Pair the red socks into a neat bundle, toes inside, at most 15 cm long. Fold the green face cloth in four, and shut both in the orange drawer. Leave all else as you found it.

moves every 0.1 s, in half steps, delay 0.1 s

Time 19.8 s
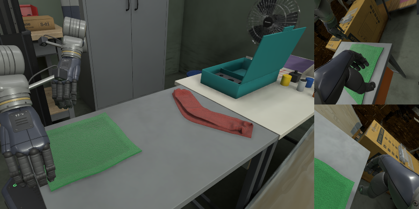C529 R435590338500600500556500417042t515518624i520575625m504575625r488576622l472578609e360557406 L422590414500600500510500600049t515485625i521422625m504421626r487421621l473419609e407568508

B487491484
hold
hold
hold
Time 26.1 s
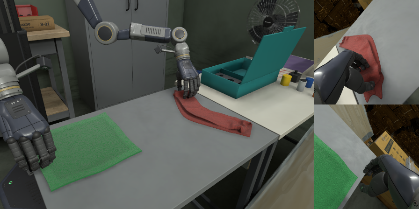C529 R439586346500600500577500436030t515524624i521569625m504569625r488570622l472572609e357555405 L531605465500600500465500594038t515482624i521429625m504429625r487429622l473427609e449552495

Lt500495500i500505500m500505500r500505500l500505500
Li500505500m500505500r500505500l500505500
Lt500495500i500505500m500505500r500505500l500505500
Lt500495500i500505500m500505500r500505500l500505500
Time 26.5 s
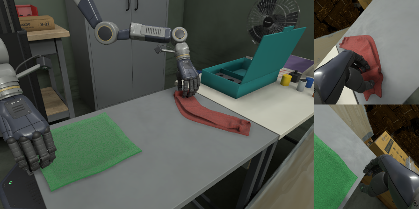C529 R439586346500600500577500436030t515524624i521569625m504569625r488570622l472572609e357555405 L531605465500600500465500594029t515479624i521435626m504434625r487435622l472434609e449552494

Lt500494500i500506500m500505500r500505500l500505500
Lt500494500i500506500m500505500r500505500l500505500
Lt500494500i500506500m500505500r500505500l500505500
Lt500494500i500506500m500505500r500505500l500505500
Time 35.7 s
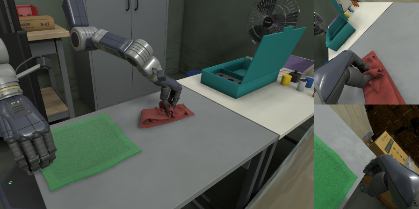C529 R439587346500600500577500436030t515524624i521569625m504569625r488570622l472572609e357555405 L514602428500600500410500456000t514461624i522448626m504449626r487453622l473451609e432553471

L501496503t506467483i497523489m500509494r500496501l498496501
L502492504t502491496i499501498m500492499r499485502l497488502
L502490504t501520502i499477501m500480500r499468502l498475502
L502486504t501527501i499475500m501476500r499471499l500474500
L499464502500504500500t502531500i499478498m501481499r501481498
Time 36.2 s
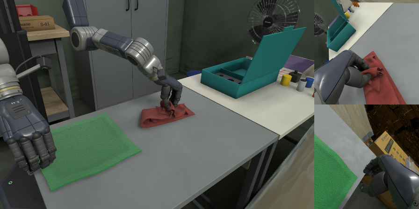C529 R439587346500600500577500436030t515524624i521569625m504569625r488570622l472572609e357555405 L515601429500600500410500456017t514468624i521436627m504435626r486431624l470433612e432553471

L492444498500508500500t501516499i500488498m500487499l502491499
L472446489500516500500t500504500i500495499r501497499l502493498
L454462481500526500500m500497500
L440482473500530500500
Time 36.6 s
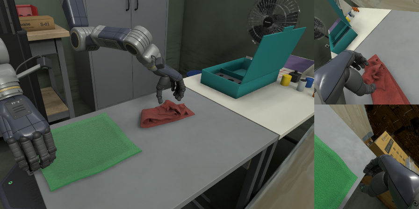C529 R439587346500600500577500436030t515524624i521569625m504569625r488570622l472572609e357555405 L512591427500600500407500464055t515489624i521419625m504419625r487418622l472418610e429555472

L433498469500532500500l500499500
L431506468500534500500
L433506469500532500500
L445504476500526500500
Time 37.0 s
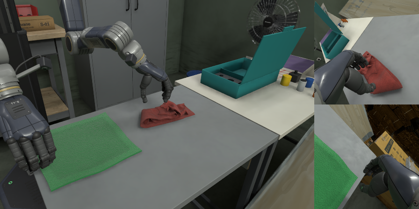C529 R439587346500600500577500436030t515524624i521569625m504569625r488570622l472572609e357555405 L498590420500600500401500488054t515488625i521419625m504418625r487418621l472416609e422560477

L459504484500518500500
L479502493499510502500
L494500499
hold
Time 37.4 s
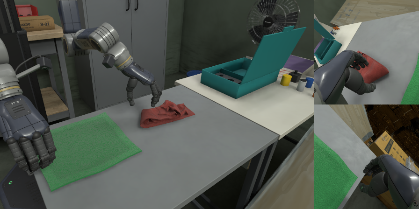C529 R439587346500600500577500436030t515524624i521569625m504569625r488570622l472572609e357555405 L490591416500600500400500500054t515488625i521419625m504418625r487418621l472416609e420561479

hold
L505524503500496500500t500496500i500504500m500504500r500504500l500504500
L511548501500494500500t500494500i500503500m500501500r500505500l500505500
L508552502500494500500t501481497i500510499m500505499
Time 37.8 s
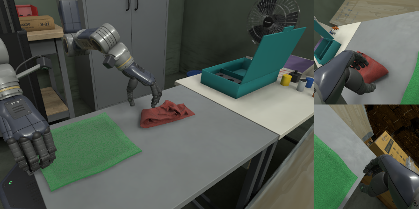C529 R439587346500600500577500436030t515524624i521569625m504569625r488570622l472572609e357555405 L491595416500600500400500498051t515486625i521420625m504420625r487420621l472418609e420561479

L505544503t500496499i500503500m500501500
L501538503t501484496i500510498m500507499
L499532502t499508501i500497500m500501500
L497520501
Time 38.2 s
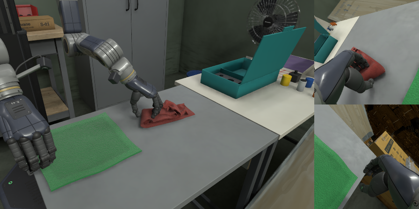C529 R439587346500600500577500436030t515524624i521569625m504569625r488570622l472572609e357555405 L493604416500600500400500496030t516472622i521429624m504425624r487423621l472421609e420561480

Li500493501m500498501
Li501493502m500498502
Li501493502m500498502
hold
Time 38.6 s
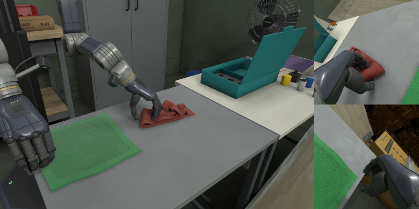C529 R439586346500600500577500436030t515524624i521569625m504569625r488570622l472572609e357555405 L493605416501600500400501496043t514483624i521425625m504424625r487423621l472421609e420561480

L498510503t501495500i500504500m500504501r500505500l500505500
L500510504i500506500
L502510504501500503500i500506500m500505500r500505500l500505500
L501510503t500496500i500506500m500505500r500505500l500505500
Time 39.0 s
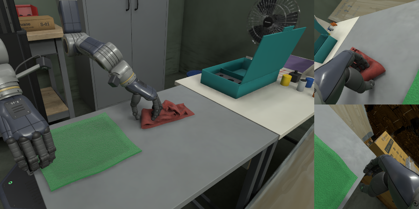C529 R439587346500600500577500436030t515524624i521569625m504569625r488570622l472572609e357555405 L494605416501600500400501496035t515478624i521429626m504427625r487428621l472426609e420561480

L500510504t500496500i500506500m500505500r500505500l500505500
L500510504i500506499m500504500r500505500l500505500
Lt500496500i500506499m500504500r500505500l500505500
L498510503t500496500i500506500m500504501r500505500l500505500
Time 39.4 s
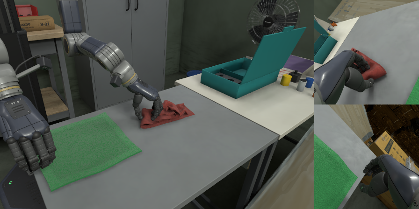C529 R439587346500600500577500436030t515524624i521569625m504569625r488570622l472572609e357555405 L495605416501600500400501496025t515475624i521435625m504433624r487434622l472432609e420561479

L500510504t500496500i500504500r500505500l500505500
L500510504t500496500i500504500m500503501r500505500l500505500
L500510504t500495500i500505500m500504500r500505500l500505500
L500510504t500495500m500504500r500505500l500505500
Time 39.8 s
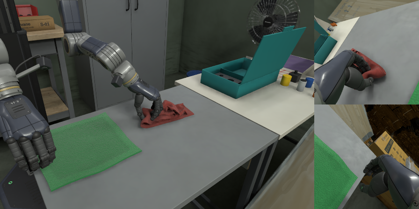C529 R439586346500600500577500436030t515524624i521569625m504569625r488570622l472572609e357555405 L496605416501600500400501496017t515471625i521440625m504438625r487440622l472438609e421561479

L500510504t500494500i500505500m500504501r500505500l500505500
L500510504t500494500i500506500m500504501r500505500l501505500
L500510504t500493500i500506500m500504501r500505500l501506500
L500510504t500492499i500506499m500505500r500506500l500505500
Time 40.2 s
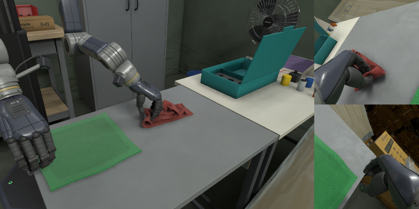C529 R439586346500600500577500436030t515524624i521569625m504569625r488570622l472572609e357555405 L497605416501600499400501496008t515467625i521445626m504442625r487446622l473445609e421561479

L501504503t500492499i500507499m500505500r500506500l500505500
L502484504501498503500t500496499m500505500r500506500l500504500
L506462506502494501500i500502499m500505500
L512446507500492500500m500506499
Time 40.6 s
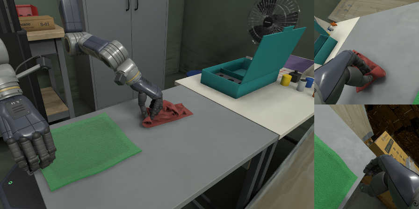C529 R439587346500600500577500436030t515524624i521569625m504569625r488570622l472572609e357555405 L497603417500600500400500495004t515466626i521448626m504447626r487452622l472450609e422560478

L514442508500490500500m500506499
L518450513500482500500t501483495i499509497m500503498
L521458516500474500500t503468486i498518493m500507495
L519468515500476500500t506455476i497525488m501511493
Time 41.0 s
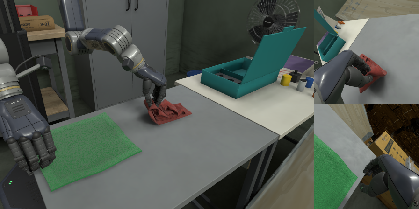C529 R439586346500600500577500436030t515524624i521569625m504569625r488570622l472572609e357555405 L502591419500600500402500481002t515465625i522447626m504448626r487453622l472451609e425557473

L514476512500484500500t506455474i497526487m501512493
L506488506500492500500
hold
Lt507455474
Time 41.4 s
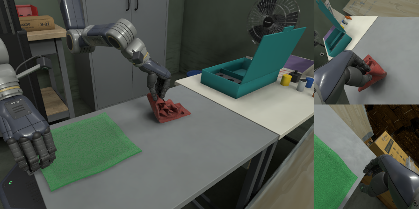C529 R439587346500600500577500436030t515524624i521569625m504569625r488570622l472572609e357555405 L504588420500600500404500473001t514464625i521447626m501449625r487453622l472451609e427556472

Li497527486m504512493
L499498502t507454474i497528486m504514493
hold
hold
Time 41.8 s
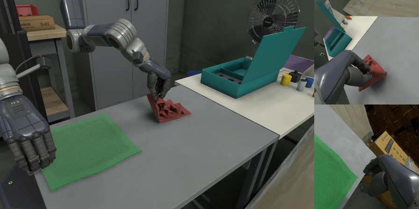C529 R439587346500600500577500436030t515524624i521569625m504569625r488570622l472572609e357555405 L504588420500600500404500474001t515463625i522447626m504448626r487453622l472451609e427556472

hold
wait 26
L516500516500492500500
L535500531500482500500
L552502543500474500500
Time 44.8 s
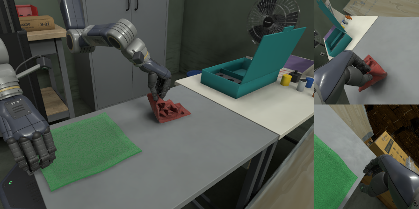C529 R439587346500600500577500436030t515524624i521569625m504569625r488570622l472572609e357555405 L505588422500600500404500471001t515463625i522447626m503448626r487453622l472451609e428555471

L558504547500472500500
L552510541500474500500
L540518532500480500500
L530526524500486500500
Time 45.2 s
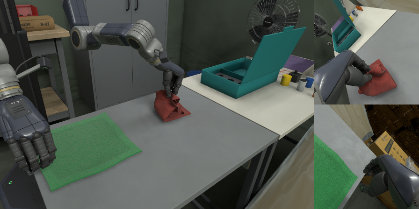C529 R439587346500600500577500436030t515524624i521569625m504569625r488570622l472572609e357555405 L518590431499600500412500452001t515463625i522447626m503448626r487453622l472451609e435551469

L526532519498488499500
L521536516499490497500
L516532512501492498500
L509520508
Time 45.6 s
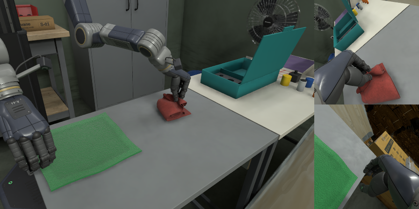C529 R439587346500600500577500436030t515524624i521569625m504569625r488570622l472572609e357556405 L523596435500600500416500445001t514463625i522447626m503448626r487453622l472451609e438549470

Lm502515492
hold
hold
Li496528485
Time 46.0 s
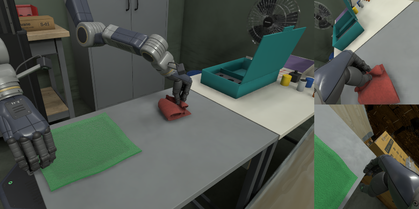C529 R439587346500600500577500436030t515524624i521569625m504569625r488570622l472572609e357556405 L524599436500600500417500444001t514463625i522447626m501448626r487453622l472451609e439548469

Lt507453473
Lt507454474
R499500502 L499496502t506462481i497521490m503509494r500495500l499496501
R499502502 L501492503t502489495i499497499m502494498r499483501l497485502
R502502501 L502488504t501515499i499481500m501477500r498473502l499474501
R502502501500498500500 L502488504t501525500i499477500m501479500r500477500l501474499
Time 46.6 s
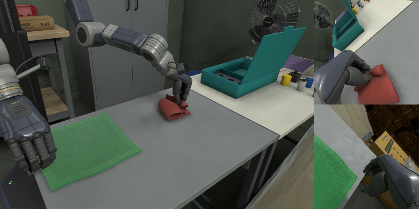C529 R439587346500600500577500436030t515524624i521569625m504569625r488570622l472572609e357555405 L525598436500600500417500444003t514461624i522443627m502443626r486443623l470441611e439548469

R503502502 L502470504500502500500t501529500i499478498m502483499r502488498
R502504501 L499446502500508500500t500515500i500488498m502490499r502491498l502491498
R502504501 L491442488500518500500t500504500i500496499m501495500
R502504501 L479458472500532500500t500499500m500498500
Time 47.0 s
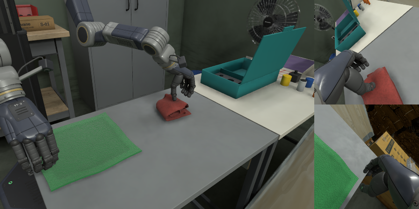C529 R440588346499600500577501437030t515524624i521569625m504569625r488570622l472572609e357555405 L525590436500600500415500447052t515488624i521420625m504421625r488423622l472419609e439548469

R503506502 L471474458500542500500t500498500r500499500
R503506502 L466486451500548500500
R504506500 L463492444500550500500
R504506500 L461496443500550500500
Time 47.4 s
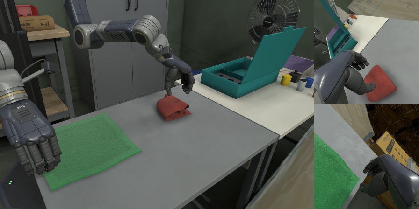C529 R441589346499600500577501437030t515524624i521569625m504569625r488570622l472572609e358555405 L519585426500600500403500477050t515486624i521420625m504421625r488420622l473418609e434552471

R503506502498498499500 L461496443500550500500
R503506502 L458494444498550499500
R502506501 L460496445498550499500
R503504499 L460500445500550500500
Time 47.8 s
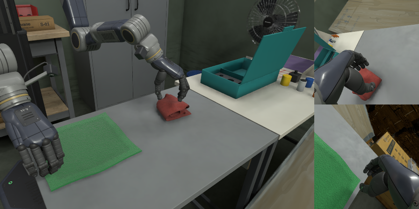C529 R442591346500600500578500437030t515524624i521569625m504569625r488570622l472572609e358555405 L512585415500600500401500510050t515486624i521420625m504421625r488420622l473418609e432554472

R504504500 L457504441499550502500
R503504502 L456510440499548502500
R503504502 L454516439500548500500
R502502501 L453516437498550499500
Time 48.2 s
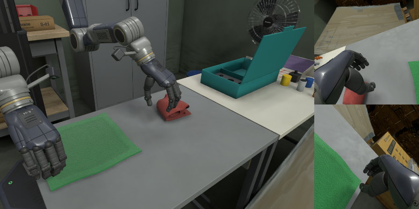C529 R443592346500600500578500437030t515524624i521569625m504569625r488570622l472572609e359554404 L503586402500600500411500546050t515486624i521420625m504421625r488420622l473418609e431554472

R502502501 L453518437498550499500
R502502501501498498500 L452518438500550500500
R501502503 L453518441500550500500
R501502503500500500500 L456518440499548502500
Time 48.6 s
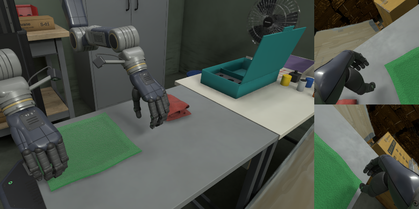C529 R444593346500600500578500438030t515524624i521569625m504569625r488570622l472572609e359554404 L492591386500600501438500579050t515486624i521420625m504421625r488420622l473418609e432552469

R501504503 L461516451499540502500
R502502501 L471510463498530499500
L481504480498518499500
L492500493
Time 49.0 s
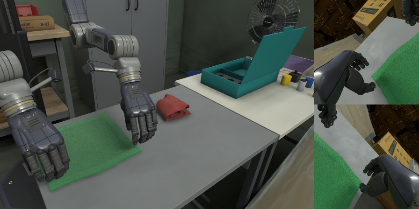C529 R445594346500600500578500438030t515524624i521569625m504569625r488570622l472572609e359554404 L485594375500600500462500592050t515486624i521420625m504421625r488420622l473418609e434548465

hold
hold
R496514502 L498514503t500498500i500501500m500501500r500502500l500503500
R496528502 L496528502t500490500i500510500m500510500r500505500l500506500
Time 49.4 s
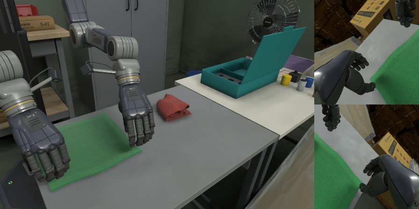C529 R445594346500600500578500438030t515524624i521569625m504569625r488570622l472572609e359554404 L485594375500600500463500593050t515486624i521420625m504421625r488420622l473418609e434548465

R496534502 L496534502500502500500t500494500i500503500m500501500r500505500
R499530502 L499530502t501481497i500509499m500504499r500506500l500505500
R499526502 L499526502t500497500i500504500m500504500r500505500l500505500
R499522502 L499522502m500504500r500504500
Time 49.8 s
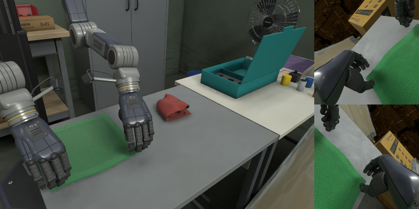C529 R445602346500600500578500438030t515524624i521569625m504569625r488570622l472572609e359555405 L485602375500600500464500593030t516472623i521428625m504426625r488427622l473425609e434548465

R496522502 L498520503m500504501
R496520502 L498518503t501487497i500506498m500502499r500501500
L499510502t500501500i500501500m500501500
R499504502
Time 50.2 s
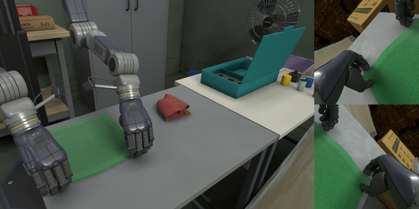C529 R445606346500600500578500438030t515524624i521569625m504569625r488570622l472572609e359555405 L485606375500600500464500593023t516470623i521433624m504431625r488430622l473428609e434548464

Lt499508502i500497501
Rt501500501 Lt499506501
Lt500505501
R496504502t501504500i500495500m500496500r500495500l500495500 Lt500498500i500504500m500505500r500505500l500505500
R495504504t500506500 L497504505t500496500
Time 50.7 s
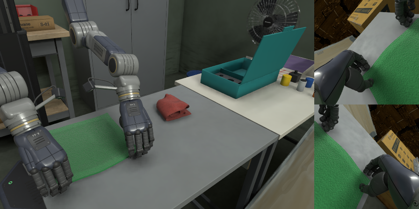C529 R445606346500600500578500438030t515524625i521569625m504569625r488570622l472572609e359555405 L485606375500600500464500593030t515475624i521431625m504430625r488430622l473428609e434548464

R494504506i500494500m500496500r500495500l500495500 L494504506i500505500m500505500r500505500l500505500
R494504506t500505500i500494500m500496500r500495500l500495500 L494502506t500496500i500505500m500505500r500505500l500505500
R494506506t501505500i500494500m500496500r500495500l500495500 L496502507t501496500i500505500m500505500r500505500l500505500
Rt501505500i500494500m500496500r500495500l500495500 L496504507t501496500i500505500m500505500r500505500l500505500
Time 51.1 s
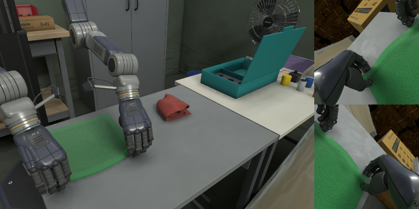C529 R444605346500600500578500438020t514528625i521562626m504564625r488564622l472566609e358555405 L484606376500600500464500593020t514472624i521436625m504436625r488436622l472434609e433548465

R496504507t501505500i500494500m500495500r500495500l500495500 L494504506t501496500i500505500m500505500r500505500l500505500
R496506507t501506500i500494500r500495500l500495500 L494502506t501496500i500505500m500505500r500505500l500505500
R496506507t501506500i500493500m500495500r500495500l501495500 L494502506t501496500i500505500m500505500r500505500l500505500
R493506508t501506500i500493499m500495500r500495500l501495500 L496504507t501496500i500506500m500505500r500505500l500505500
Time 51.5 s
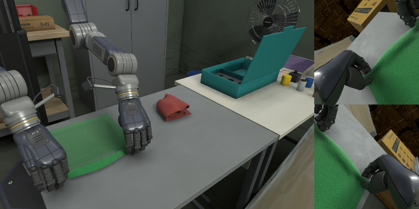C529 R444605347500600500578500438008t514533625i521555626m504558625r488556622l472558609e357556406 L483606377500600500464500593009t514467624i521443626m504444625r488443622l472441609e433550466

R492502509t501506500i500492498m500495500r500495500l500495500 L495498509t501496501i500506500m500505500r500505500l500505500
R486486517t501507500i500495499m500495500r500495500l500495500 L488482516t501496500i500507499m500505500r500505500l500505500
R481466526i500496499m500495500r500495500l500495500 L482464524t501494500i500508498m500506500r500505500l500505500
R478450531t501503499m500494500r500496500 L478450531t501492499m500506499r500505500l501504500
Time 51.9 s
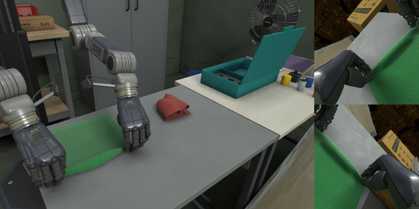C529 R442604350500600500578500438001t514536626i522552626m504553626r488550622l472552609e355558409 L482604379500600500464500593003t514465625i521447626m504448626r488449622l472448609e430553469

R473442535498500499500t501507498i499496499m500498499 L474442538498500499500t501486496i499509497m500504497
R468436544498500496500t502524491i498487495m500495497 L468436544496500500500t504469487i498518492m501510494
R464434551498500496500t505539481i497479490m500491494 L464434551496500500500t506456476i496527487m501514492
R458444559497500498500t507547473i497473486m501488493 L458444559497500498500t507455474i498528486m501515492
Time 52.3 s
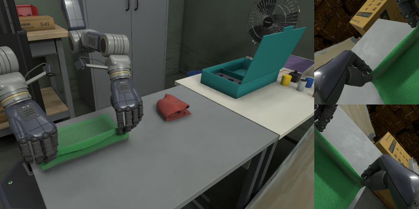C529 R436591358502600498578497438000t514537626i521552626m504551626r488547622l472549609e349562414 L476591387501600498464503593001t513463625i519447626m504448627r488453622l473451609e425559477

R456456562498500499500 L456456562497500498500
R461472553499500497500 L460472555
R470484541 L471484543t507455474
R484494521 L485494522m501516492
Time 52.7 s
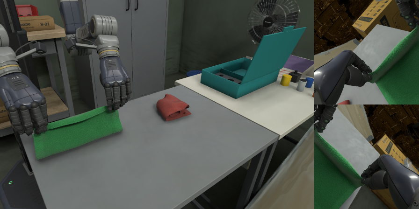C529 R427582369505600497578494437000t515540625i522552626m506552626r488547622l472549609e341565421 L467583399502600495464505593000t515463625i521448626m505449627r488453622l473451609e419564486

R496498507 L496498507500500500500
Li497528485
Lt507454473
R497498501 Lm503515491
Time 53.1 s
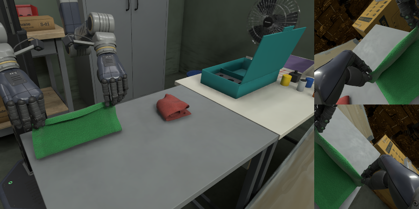C529 R426582371504600497578495438000t515540625i522552626m507552626r488547622l472549609e341566421 L466582400502600495464505593000t514463625i521447626m502450627r488453622l473451609e418564487

Lt507454474
hold
Li496529485
R497504505498500499500 L498504503498500499500
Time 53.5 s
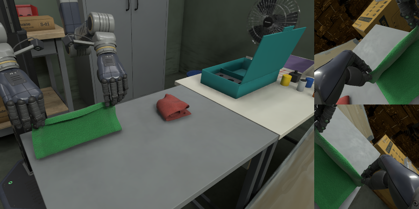C529 R426582371504600497578495438000t515540625i522552626m507552626r488547622l472549609e341566421 L466582400502600495464505593000t515462625i521447626m503449627r488453622l473451609e418564486

R487516518492502493500 L490516517490502497500
R479528534487504486500 L481528530482502495500
R470536545483506481500 L475536541477502492500
R469540547483506481500 L475540544475502491500
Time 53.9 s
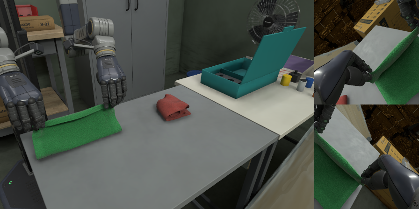C529 R423586375511599490576485436000t515540625i522552626m507552626r488547622l472549609e329568431 L464587404505599486465514593000t515462625i522447627m503449627r488453622l473451609e410567497

R476542539489504487500 L480542535482500495500
R484542528495504493500 L486542524492500498500
R486544520 L487544518498500499500
R487544518500502500500 L488544516500498500500
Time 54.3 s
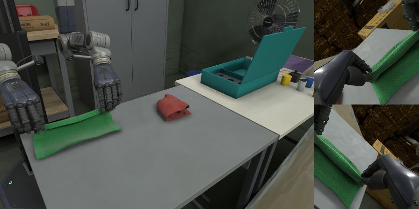C529 R419595383519597483572475435000t515540625i522552626m507552626r488547622l472549609e318567439 L460596411509597476466526591000t515462625i522447627m503449627r488453622l473451609e402568508

R487542518500502500500 L488542516500498500500
R489534515 L489532515
R492518509 L492518509
hold
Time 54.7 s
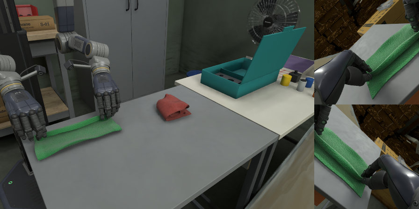C529 R417603385519597483571474435000t515540625i522552626m507552626r488547622l472549609e316567441 L458602413509596476465526590000t515462625i522446627m503449627r488453622l473451609e399568511

hold
R500502500
Rt506542475i496474487m498488493r500501500 L499498502t506457475i495528486m502514492r500499500l499500500
R497496501t503525487i498489495m498498496r499509501l498507501 L498494503t503473487i497515493m501504495r499491501l498493501
